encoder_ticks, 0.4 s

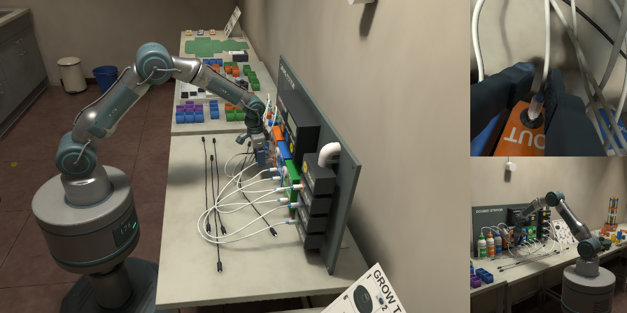R joints -32 39 86 -3 46 8, 589 345 66, 15 5 -99, -44 90 -2, 18. Torso joints 85. Base. Camera 821 -759 849, -24 79 -56, 96 30 1
1678,2497,3027,2014,2568,2138,18,85,0,0,2048

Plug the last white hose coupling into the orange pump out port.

1681,2496,3029,2012,2564,2138,18,85,0,0,2048
